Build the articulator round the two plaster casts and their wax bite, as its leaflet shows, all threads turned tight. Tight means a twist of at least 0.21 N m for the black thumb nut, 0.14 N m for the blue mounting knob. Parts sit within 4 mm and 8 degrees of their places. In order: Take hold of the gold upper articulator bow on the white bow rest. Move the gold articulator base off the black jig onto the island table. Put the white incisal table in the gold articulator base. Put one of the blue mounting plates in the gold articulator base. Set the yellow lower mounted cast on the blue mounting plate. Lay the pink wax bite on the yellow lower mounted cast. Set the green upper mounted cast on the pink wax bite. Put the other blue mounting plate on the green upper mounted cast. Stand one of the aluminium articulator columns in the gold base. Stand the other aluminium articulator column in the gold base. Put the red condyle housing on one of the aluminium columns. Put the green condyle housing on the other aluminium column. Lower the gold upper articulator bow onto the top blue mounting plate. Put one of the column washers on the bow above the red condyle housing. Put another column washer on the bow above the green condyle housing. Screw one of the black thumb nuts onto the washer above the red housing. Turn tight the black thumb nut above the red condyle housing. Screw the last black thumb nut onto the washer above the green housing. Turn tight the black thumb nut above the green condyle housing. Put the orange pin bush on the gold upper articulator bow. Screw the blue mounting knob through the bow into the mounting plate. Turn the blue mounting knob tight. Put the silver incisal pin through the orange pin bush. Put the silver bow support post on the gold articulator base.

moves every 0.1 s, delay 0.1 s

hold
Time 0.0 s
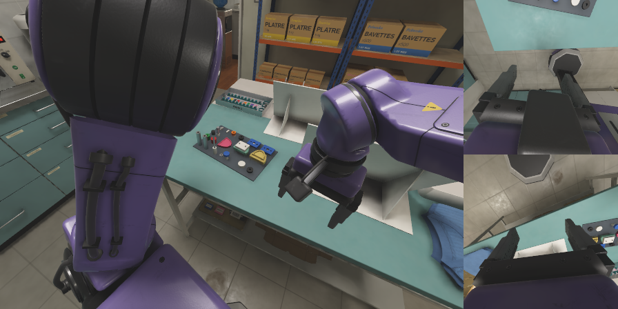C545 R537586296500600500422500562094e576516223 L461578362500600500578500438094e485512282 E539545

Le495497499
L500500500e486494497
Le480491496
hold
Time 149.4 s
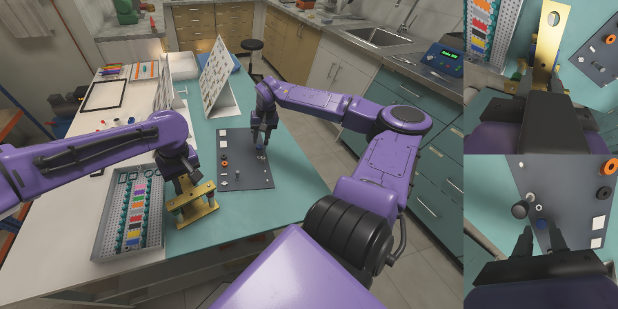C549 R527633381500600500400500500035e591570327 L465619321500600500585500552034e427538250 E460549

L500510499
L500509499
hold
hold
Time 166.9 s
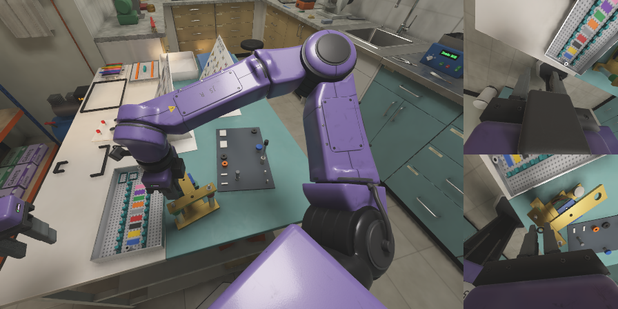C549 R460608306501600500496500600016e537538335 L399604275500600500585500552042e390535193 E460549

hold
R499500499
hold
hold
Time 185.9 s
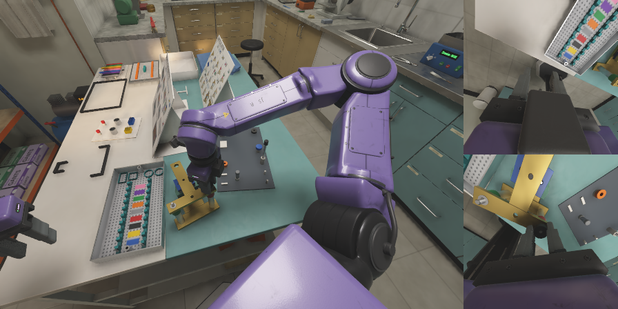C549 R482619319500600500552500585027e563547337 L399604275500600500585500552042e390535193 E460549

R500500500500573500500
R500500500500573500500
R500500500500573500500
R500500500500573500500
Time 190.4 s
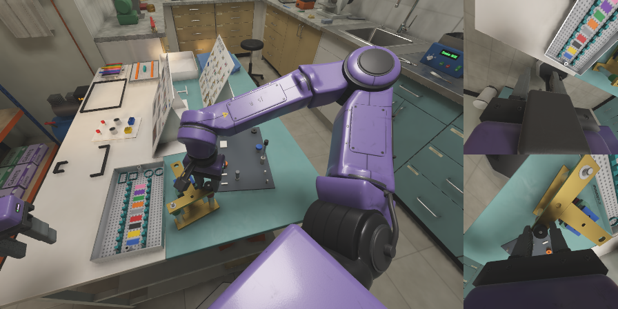C549 R482619319500600500400500503036e562544335 L399604275500600500585500552042e390535193 E460549

R500500500500431500500
R500500500500431500500
R500500500500435500500
R500500500500453499500
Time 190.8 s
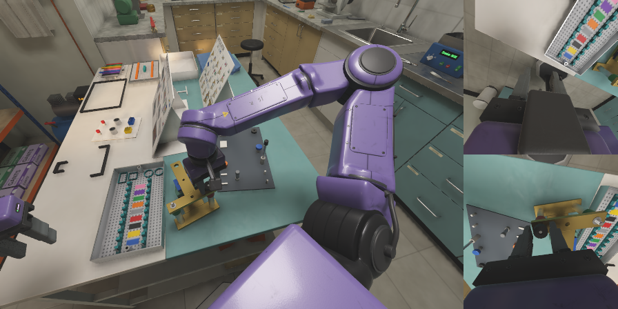C549 R482619319499600500430500429036e562544335 L399604275500600500585500552042e390535193 E460549

R500500500500475499500
hold
hold
hold
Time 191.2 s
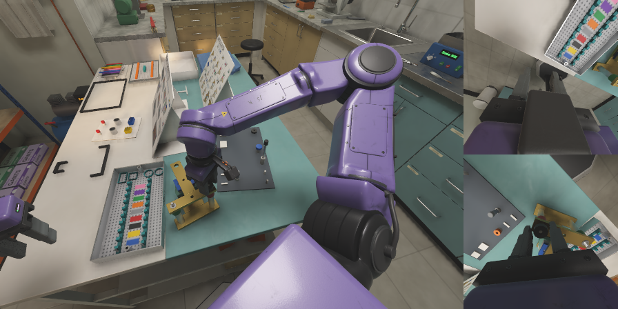C549 R482619319500600500455500411036e562543335 L399604275500600500585500552042e390535193 E460549

R501500500500500500482
hold
hold
hold
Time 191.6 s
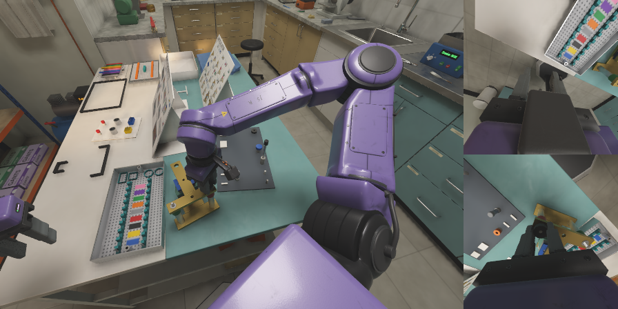C549 R482619319500600500455500411027e562543335 L399604275500600500585500552042e390535193 E460549

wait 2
R501500500500524500500e502505502
R501500500500548500500
R501500500500567500500
R501500500500572500500
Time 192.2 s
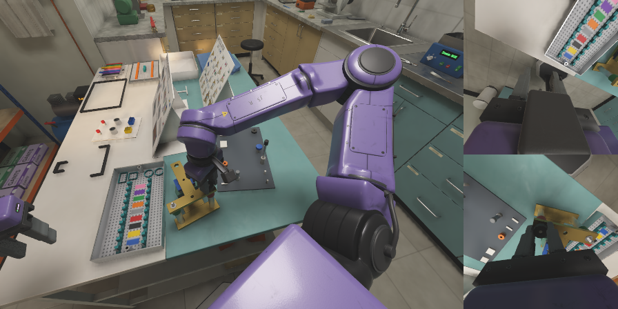C549 R482619319500600500429500429027e562544336 L399604275500600500585500552042e390535193 E460549

R501500500500573500500
R501500500500574500500
R500500499500573500500
R500500499500573500500
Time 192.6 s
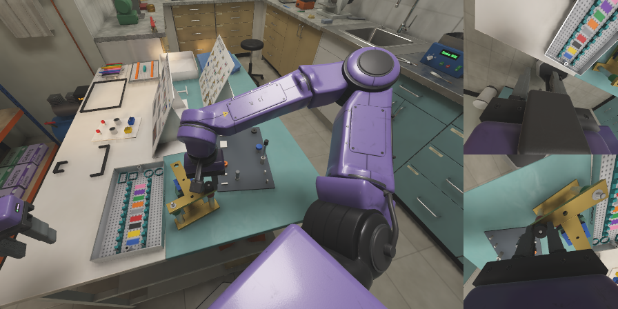C549 R482619320500600500400500507027e563545336 L399604275500600500585500552042e390535193 E460549

R500500499500573500500
R500500499500573500500
R500500500500573500500
R500500500500573500500
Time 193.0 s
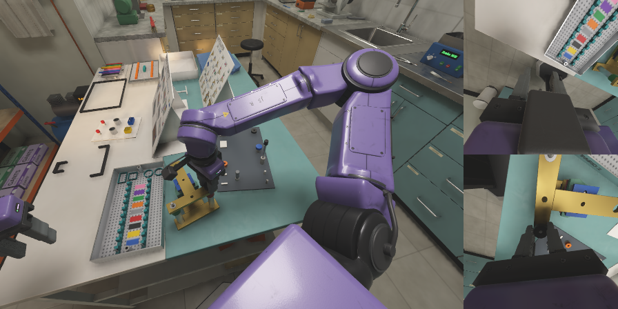C549 R482619319500600500440500580027e563546336 L399604275500600500585500552042e390535193 E460549

R500500500500573500500
R500500500500573500500
R500500500500573500500
R500500500500573500500
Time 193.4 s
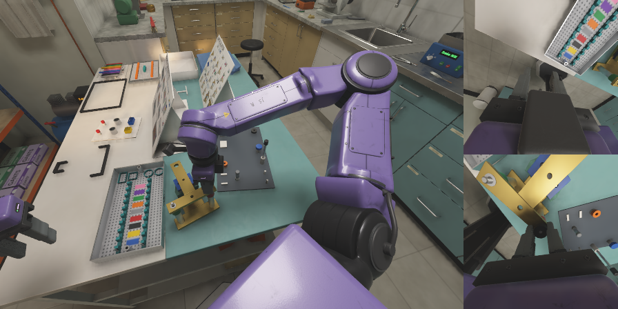C549 R482619319500600500522500598027e563547337 L399604275500600500585500552042e390535193 E460549

R500500500500573500500
R500500500500573500500
R500500500500573500500
R500500501500573500500
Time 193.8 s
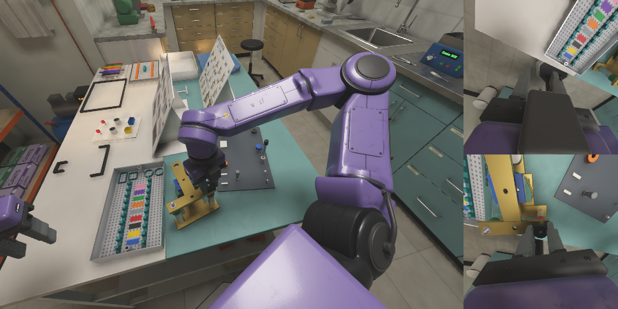C549 R482619319500600500588500547027e563548337 L399604275500600500585500552042e390535193 E460549

R500500501500573500500
R500500501500573500500
R500500501500573500500
R501500501500573500500
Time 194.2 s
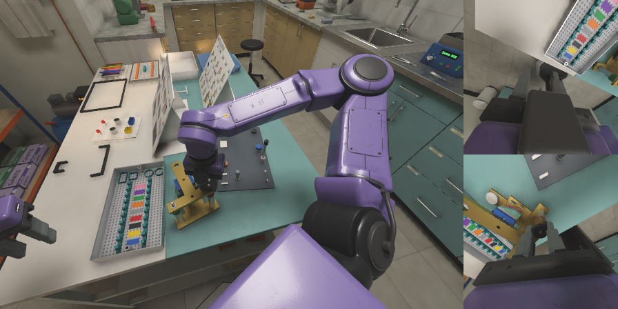C549 R482619319500600500593500464027e563549338 L399604275500600500585500552042e390535193 E460549

R501500501500573500500
R501500501500570500500
R501500500500557500500
R501500500500540500500
